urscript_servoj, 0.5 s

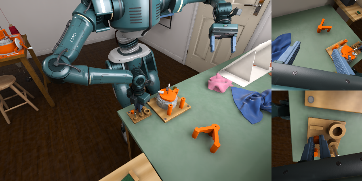R joints 54 48 -96 118 -128 74 -32, 305 -173 23, -1 0 -100, 95 32 -1, 13. L joints 16 89 -24 135 -102 35 7, 416 235 286, 58 -51 -64, -65 -76 1, 79. Torso joints 413. Base. Camera 716 -427 570, -65 39 -65, 53 85 -3
servoj([0.9384, 0.8424, -1.6773, 2.0642, -2.2282, 1.2914, -0.5599]) # right
rq_move(224) # right
servoj([0.2761, 1.5473, -0.4215, 2.3476, -1.7817, 0.6117, 0.1307]) # left
rq_move(72) # left
set_torso([0.413])
set_base([0.000, 0.000, 0.0000])

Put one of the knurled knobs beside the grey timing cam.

servoj([1.0088, 0.8024, -1.6616, 2.1265, -2.1638, 1.3760, -0.6320]) # right
rq_move(255) # right
servoj([0.2758, 1.5475, -0.4219, 2.3466, -1.7805, 0.6109, 0.1291]) # left
